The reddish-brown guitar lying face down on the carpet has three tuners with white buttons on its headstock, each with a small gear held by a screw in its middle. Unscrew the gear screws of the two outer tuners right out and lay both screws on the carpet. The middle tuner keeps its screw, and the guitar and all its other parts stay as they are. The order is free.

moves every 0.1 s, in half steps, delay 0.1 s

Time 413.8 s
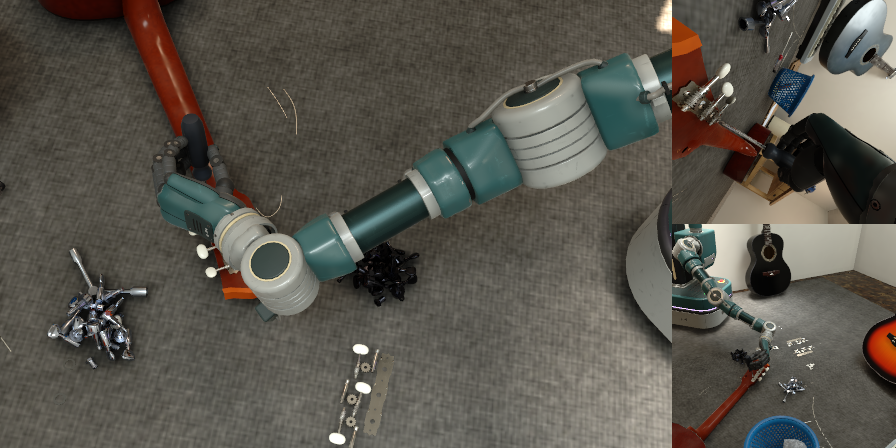C562 R473716382497525597400506496019t504528623i521561625m504563626r487564623l474559609e569671369

R502502499
R502502499
hold
hold
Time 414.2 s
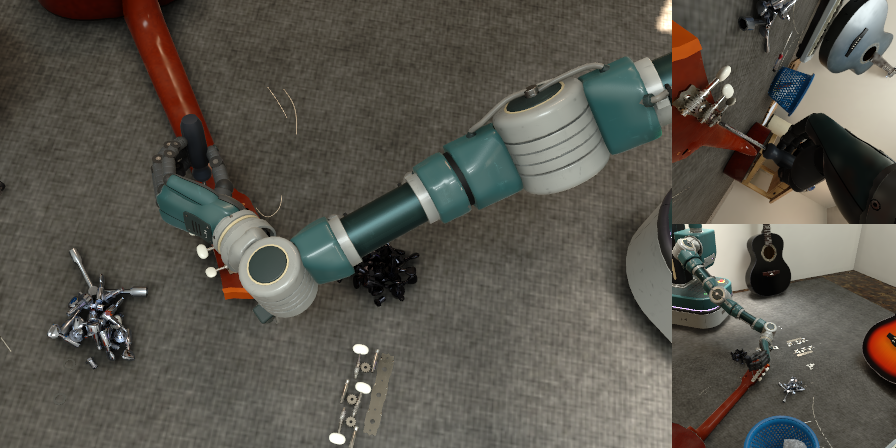C562 R472716383498524597400505497018t504528623i521560625m504563626r487564623l474559609e568670366

hold
R504502498498496501500
R504502498498490501500
R504502500499484503500
R504502500497478504500
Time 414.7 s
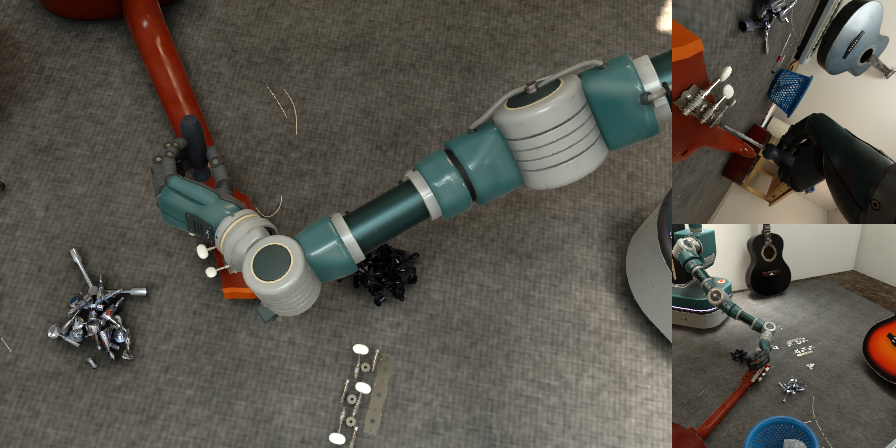C562 R472716382493525597400505492018t503528623i521560625m504563626r487564623l474559609e570675373

R506502499497470504500
R506502499497462506500e528528600
R507504501497456506500
R507504501497452506500
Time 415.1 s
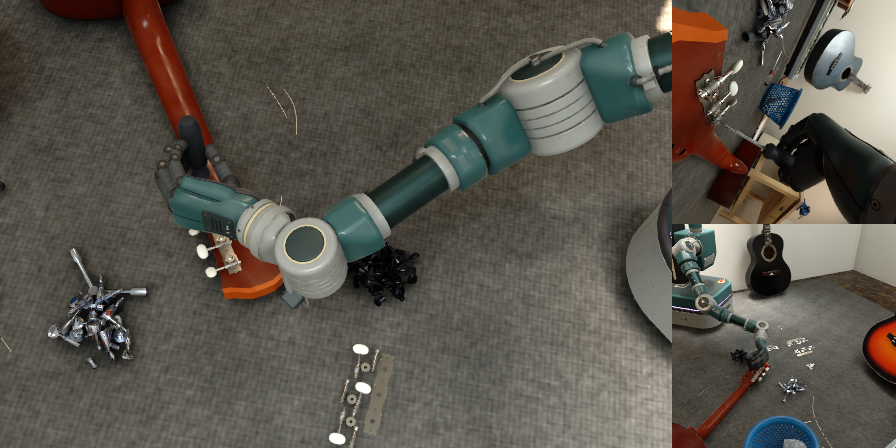C562 R472716382471526592405500470018t503528623i521560625m504563626r487564623l474559609e576680393

R509502500497452506500
R509502500497452506500
R507504501497452506500
R507504501497450508500
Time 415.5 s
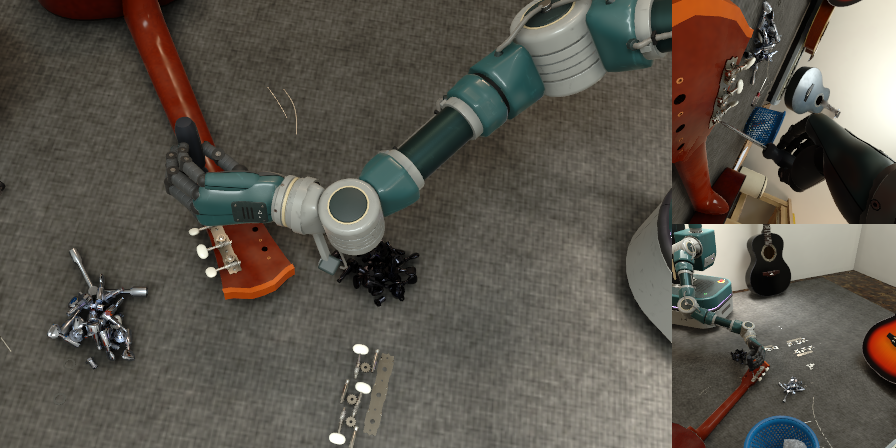C562 R472716381440525576421494440018t504528623i521560625m504563626r487564623l474559609e581678412

R507502501497450508500
R507502501495450507500
R506502503495452507500
R506502503497452506500
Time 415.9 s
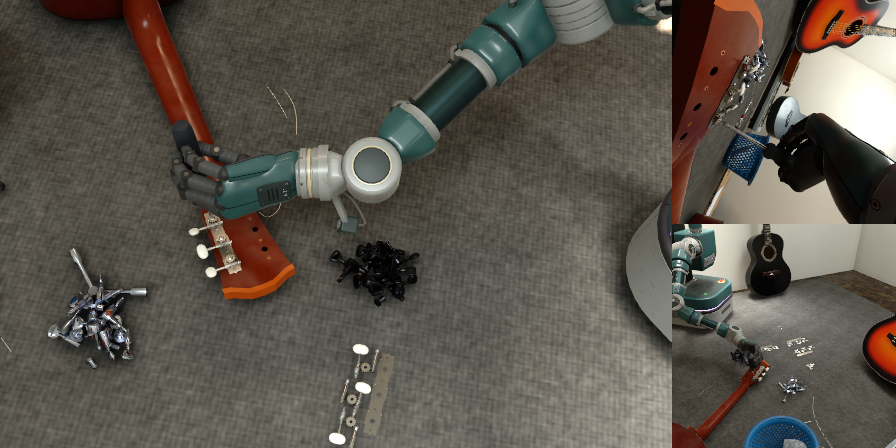C562 R472716380417523550446488416018t504528623i521560625m504563626r487564623l474559609e585672425

R505502502497452508500e502466533
R506500503497454508500m500493498l501499499
R506500503498454505500
R506500503498452505500
